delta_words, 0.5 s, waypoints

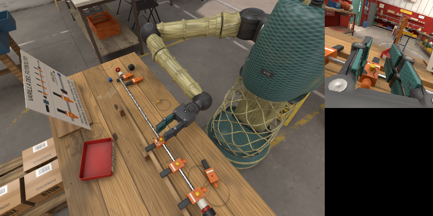R -20 597 340, -76 0 -65, -65 1 76, 36. Base. Camera 734, -4 79 61, 100 4 0

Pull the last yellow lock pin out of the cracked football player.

R left 5 down 17 near 7 close 7
